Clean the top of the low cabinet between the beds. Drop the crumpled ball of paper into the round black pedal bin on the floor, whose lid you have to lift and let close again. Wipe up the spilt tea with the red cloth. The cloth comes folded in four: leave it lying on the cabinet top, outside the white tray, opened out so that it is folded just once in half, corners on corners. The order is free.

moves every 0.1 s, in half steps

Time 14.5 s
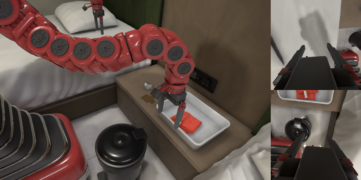C539 R529626357500600500552500415080e480556350 L439614550500600500552500415080e407539513

R498498499 L498498499500500500492
R505506528500498497500 L509502470494514501500e503480502
R514516569500492493500 L522508425483534503483e512470497
R523524609501488491500 L531512384473552503500
R525524631503486490500 L532512363469564502491
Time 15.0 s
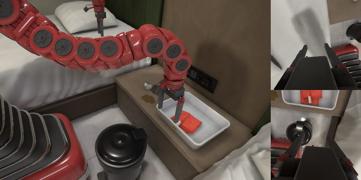C539 R531628368503600500555499417080e480558356 L443615538498600491535493407056e408535512

R522518638503486485500 L532512356466568500500e536486477
R518514643504486483500 L530510354465570497491e539490473
R514506643506488485500 L527510355465570494500e542496476
R509502646509488484500 L523510357464570492491e541500473
R506494647509488484500 L522510359462568488500e538512471
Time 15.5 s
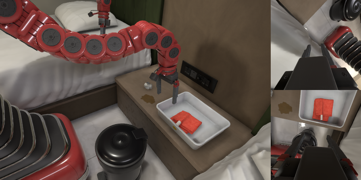C539 R534631397513599504562496422080e480561373 L450618509491595471488470405036e415534507

R502488649510488483500 L519512359462568485489e539514469
R499480646510490483500 L519514359462566480500e533526464
R493474647513490482500 L520516362461564475490e529540467
R489468647516490482500 L520520362461562472500e527544463
R487462646516490482500 L517522362460560469492e523550460
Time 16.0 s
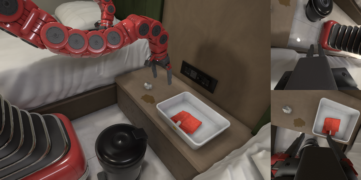C539 R533627427523596513567494426080e477562389 L454622482487586451443453432008e421538500

R482458642517492483500 L515526361458558465500e520566458
R476454640519492484500 L515528358458554463495e519570457
R471448637519494484500 L518534358459550458500e514574453
R471442634520494485500 L518538358459544454500e506582450
R466438633520494485500 L518546358460538452500
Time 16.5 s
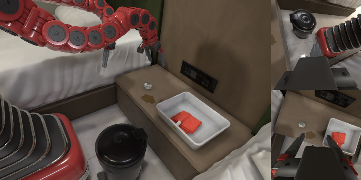C539 R528617455533591526570495429080e471562401 L458629453488573433413460472000e425551491

R463434631522494486500 L517552362462532451500
R459428626522494486500 L514560363464524450500
R455424622524494487500 L512566366469518451500
R461438595520496490500 L507574373472510453500
R474462557 L499580377477506457500
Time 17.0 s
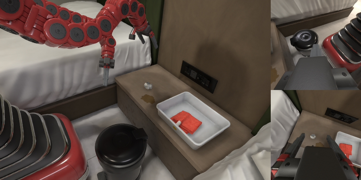C539 R520604479539583540573499431080e465559412 L461642426499558418401488493000e422574476

R488482523 L496568406484502464500
L495544442
hold
hold
hold
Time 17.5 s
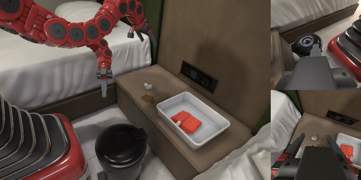C539 R520603481539582542573500431080e464559413 L460650417505553415400500494000e418584467

hold
hold
hold
R500496497 L498494499
hold
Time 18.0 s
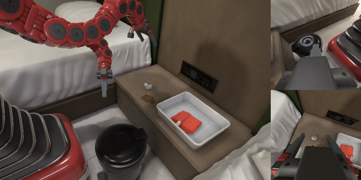C539 R520603481539582542573500431080e464559413 L461650417505553415400500494000e417584467

hold
hold
L497496498
hold
R498496499
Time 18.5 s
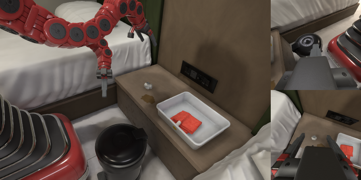C539 R520603480539582542573500431080e464559413 L461649417505553416400500494000e417584466

L497498498
R498502499e500506503 L498504499e503504507
R498514499e500516503 L498514499e503514507
R498528499e500530503 L498526499e502528504
R500540500e500544503 L498540499e502542501
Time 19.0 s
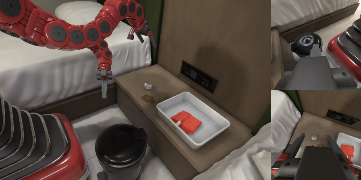C539 R519606480539582542573500431080e464561413 L461652417505553415400500494000e417586466

R501552498e500552503 L498552499e504550505
R501562498e499560502 L498564499e507556510
R498564499e499560502 L500564500e507558510
R498562499e499562502 L500562500e507558507
R498558499e499560502 L498558499e504558505
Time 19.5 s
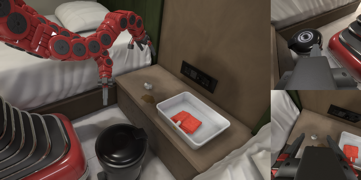C539 R520618480539582542573500431080e464573413 L461665417505553415400500494000e418597468

R498556499e500560503 L498556499e502560501
R498556499e500560503 L498556499e500560500
R500556500e500560503 L498556499e500562500
R500556500e500560503 L497556498e500560500
R500556500e500558503 L498556499e502560501
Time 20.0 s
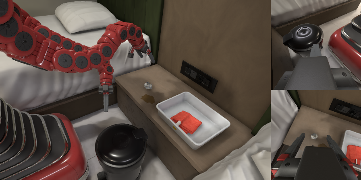C539 R520630480539582542573500431080e464585413 L461677416505553415400500494000e418609468

R498556499e500558503 L498556499e500560500
R498558499e500560500 L498558499e502562501
R498560499e499562502 L498560499e502562501
R498560499e500562503 L498560499e502562501
R500558500e500560503 L498556499e500560500
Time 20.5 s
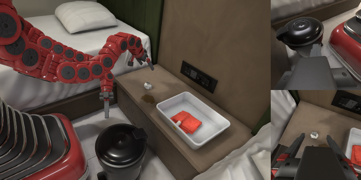C539 R520643480539582542573500431080e464597413 L461690417505553415400500494000e418621468

R500556500e500560503 L498556499e500560500
R500554500e500558503 L498554499e500560500
R498552499e502558501 L498554499e498560499
R498546499e502556501 L500548500e495560494
R498536499e502546501 L499538502e495550494
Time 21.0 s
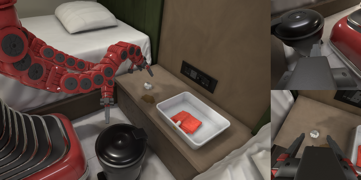C539 R520654480539582542573500431080e464609413 L460701416505553415400500494000e418634467

R501524498 L500524500e495532494
Le498514499
hold
R498500499
hold
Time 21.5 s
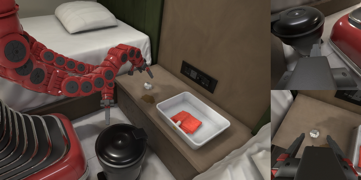C539 R520656480539582542573500431080e464613413 L461703416505553415400500494000e417638466

hold
hold
R505528506
R511558515
R515584520
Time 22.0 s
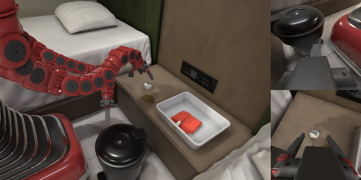C539 R521662482539582542573500431080e463614414 L461703416505553415400500494000e417638467

R517590522
R519582521
R521572522
R519562521
R517552522
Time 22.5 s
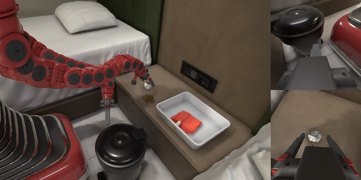C539 R525678487539582542573500431080e463615422 L461703416505553415400500494000e418638467

R519544518
R514542518500500500497e528448547
R510530514
R506514509
R502502504500498497500
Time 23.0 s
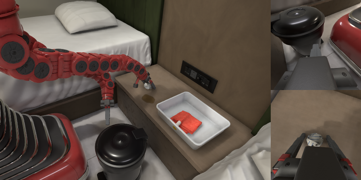C539 R528685490539582542573500431077e467607430 L461703417505553415400500494000e417638467

R500500500501498498497e505502496
Re500512493
R500500497501500498497
R498502496
R497500498501500498497
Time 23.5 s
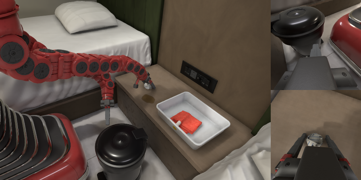C539 R528685490540581542573500432068e467608430 L461703416505553415400500494000e417638466

R497502498
R500504497501500498497
hold
R500504497500500500497
hold
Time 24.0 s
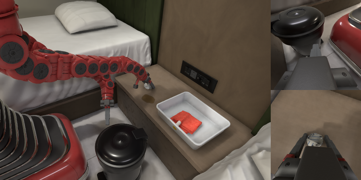C539 R528685490540581543573500432063e467609429 L460703416505553415400500494000e417638467

R500504497500500500497
hold
R498504496500502500497
hold
R497504498500500500497
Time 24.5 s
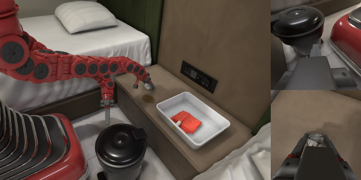C539 R528685490540581543573500431057e467610429 L461703416505553415400500494000e418638467

hold
hold
R497504498500500500497
hold
hold
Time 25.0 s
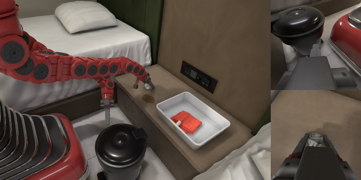C539 R528685490540581543573500432054e466611429 L461703416505553415400500494000e417638467

R491490491499502502497
R486476485e477518484
R480460480499500502500e471520472
R474440474499500502497e475514463
R467428467e482514446 L498496499e500502497
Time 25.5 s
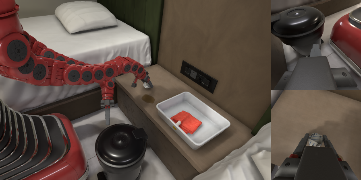C539 R525679486540581542572500431051e462615424 L461703416506553415400500494000e418637467

R459418458e489512426
R447418447500498500497e496506409 Le493510483
R434418438e506500396 Le495506489
R428420432
R437440443497498500500
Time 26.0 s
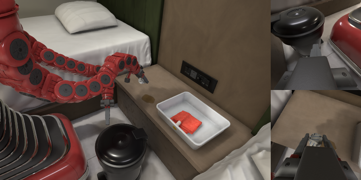C539 R514663474541581542572500431049e462616405 L461703416505553415400500494000e418637467

R460466464498498503497
R480488483
hold
hold
R498498499500500500500
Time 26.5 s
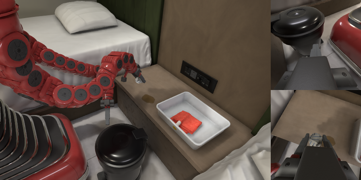C539 R510661471539582542573500432048e463615399 L461703417505553415400500494000e417637467

hold
R500498500500500500497
R502496487500500503500
R510494445499502509500
R518492400498502516500
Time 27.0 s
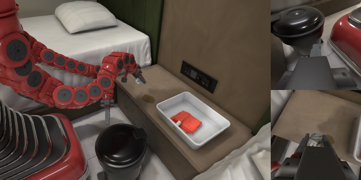C539 R511660467538583541572502431048e464615397 L461703417505553415400500494000e418637467

R524488367499502519500
R523484354500500520500
R520480352500500517500
R514474350500498517500
R509472349e519476371
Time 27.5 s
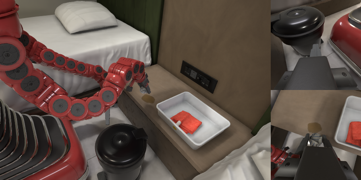C539 R516657439528587541571510431046e471613373 L461703417505553415400500494000e417637467

R502466352500496510500
R496468350
R492466352500496503500
R491460354502496497500
R493456355506496492500
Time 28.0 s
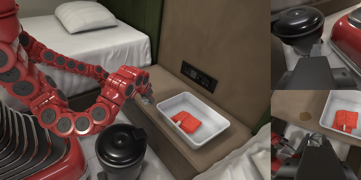C539 R516650410526587543573512432046e471608347 L461703416505553415400500494000e418637467

R491448358508496486500
R487446360510498483500
R477450361508498481500e421486373
R464460361507496483500e409492379
R447476364505494486500
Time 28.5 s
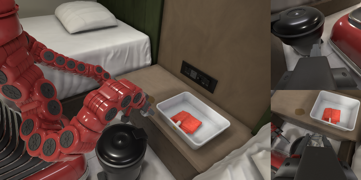C539 R512640382535580548575506434046e458605320 L461703417505553415400500494000e418637467

R431490372504494491500
R414508382507492497500
R400524396508490506500e380524434
R385538413512488514500e381524447
R374548432518488520500e385530462
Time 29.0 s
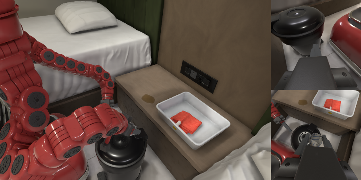C539 R495644359532578554578511438046e435609304 L461703417505553415400500494000e418637467

R364556452526490529500e389540477
R360558466534492534500e399552490
R359556473543496540500e405552496
R367548479544498541500e418544498
R408530488531500529500
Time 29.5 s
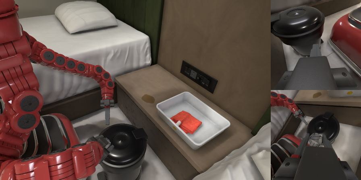C539 R468655352512567573573543448046e413619301 L461703416505553416400500494000e418637467

hold
R481504499
hold
hold
hold
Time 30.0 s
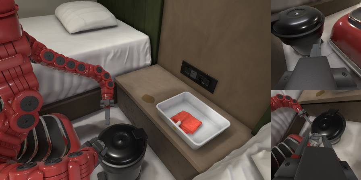C539 R464656352509565576572549450046e410620301 L461703416505553415400500494000e418637467

R497498500502500501500
L502498494
L509496477
L519494460
R500498500 L524492453
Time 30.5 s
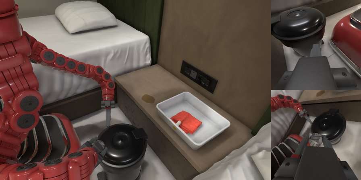C539 R464656352509564576571550450046e410621301 L463703413505553415400500494000e419637465

L523494455
L522494462
L518492468499500502500
L512478479497500505500
L505462489495500511500
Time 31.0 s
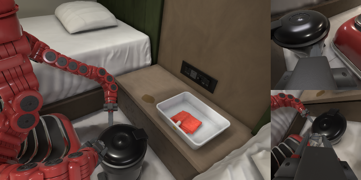C539 R464656352509564576571550450046e410621301 L466701406504553415400498494000e423636462

L502446494493500517500
L504434498489500522500
L509424501487500528500
L513418507485500531500
L517416507486500534500
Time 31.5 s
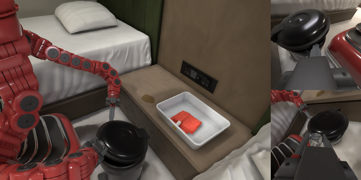C539 R464656352509564576571550450046e410621301 L467689406496547412402483495000e428630465

L523416509486500534500
L531418512487498532500
L540420513488494531500
L546422515492488529500
L552424517495484524500
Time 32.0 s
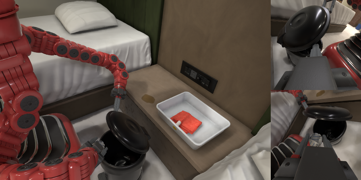C539 R464656352509564576571550450046e410621301 L475673409490537408409459493000e441620470

L554432521498478523500
L549444520498478520500
L534462514
L517480507
hold
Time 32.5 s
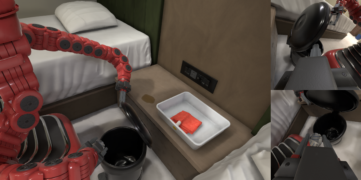C539 R464656352509564576571550450046e410621301 L483664412496535407415449485000e446610473

hold
hold
hold
hold
L496498502
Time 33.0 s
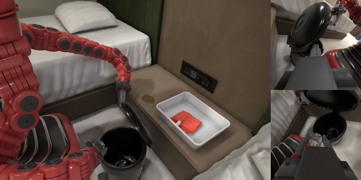C539 R464656352509564576571550450046e410621301 L483664412496535406415449484000e445611473

hold
hold
hold
R507528517500500500490
R516560533500500500490
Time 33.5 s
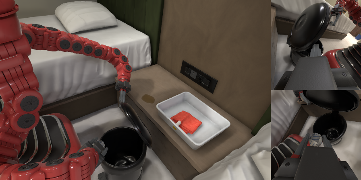C539 R465659353509564576571550450046e410621301 L482664413496535406415449484000e445610473

R524584549500500500490
R526590553498500499500
R526594553498500499490
R524592552498502499490e520544537
R522588548497502498490
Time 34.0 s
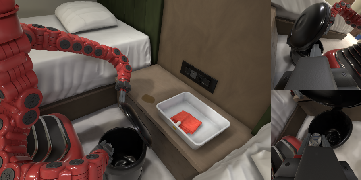C539 R470677364508563577571550451038e415632309 L482664413496535406415449484000e445610473

R515582548497502498490
R513574544497502498490
R511568543498502499490
R510566544
R509560543498500499509
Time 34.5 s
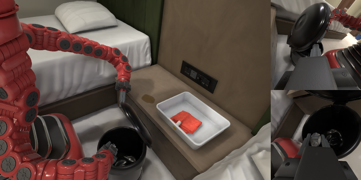C539 R473692373509564577572550451036e418640316 L482664413496535406415449484000e445610473

R505542531
R501520516497500500511
hold
R502496501500502500511
hold
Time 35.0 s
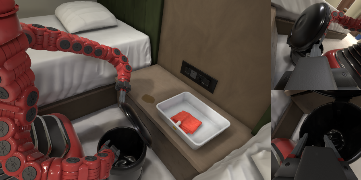C539 R473696376509564576571549450058e419642319 L482664413496535406415449484000e445610473

R500494500500500500512
R500494500500500500500
hold
hold
hold
